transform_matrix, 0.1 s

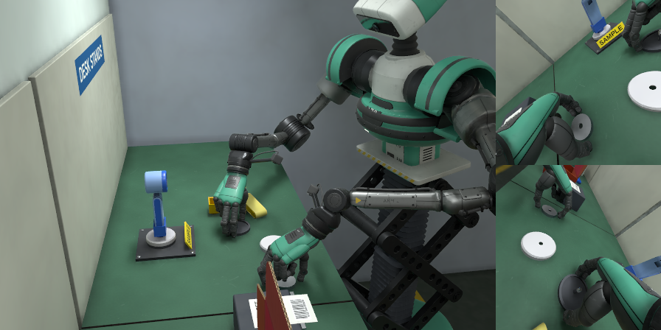R 526 -17 15, -1 0 -100, 68 73 -1, 68, tips 15 4 124, 24 87 125, 6 87 125, -10 43 56, -22 41 51. L 512 241 14, 1 0 -100, -98 20 -1, 57, tips 15 -10 124, 23 -83 125, 6 -83 125, -10 -40 66, -22 -39 60. Base. Camera 916 1002 666, -35 -85 -40, -92 39 -1
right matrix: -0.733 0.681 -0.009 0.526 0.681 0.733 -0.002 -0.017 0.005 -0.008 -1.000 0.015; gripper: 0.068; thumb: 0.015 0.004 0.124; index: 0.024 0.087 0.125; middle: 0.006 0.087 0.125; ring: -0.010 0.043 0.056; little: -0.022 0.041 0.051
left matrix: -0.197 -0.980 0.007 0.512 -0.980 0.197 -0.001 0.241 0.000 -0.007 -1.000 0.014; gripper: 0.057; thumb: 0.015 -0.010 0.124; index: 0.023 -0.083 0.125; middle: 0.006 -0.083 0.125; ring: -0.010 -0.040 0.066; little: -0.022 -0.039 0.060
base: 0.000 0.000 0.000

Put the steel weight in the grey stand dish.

right matrix: -0.732 0.681 -0.010 0.526 0.681 0.732 -0.002 -0.016 0.006 -0.008 -1.000 0.016; gripper: 0.070; thumb: 0.015 0.003 0.124; index: 0.024 0.088 0.125; middle: 0.006 0.088 0.125; ring: -0.010 0.042 0.056; little: -0.021 0.041 0.052
left matrix: -0.197 -0.980 0.005 0.511 -0.980 0.197 -0.001 0.241 0.000 -0.005 -1.000 0.012; ring: -0.010 -0.040 0.065; little: -0.021 -0.039 0.060
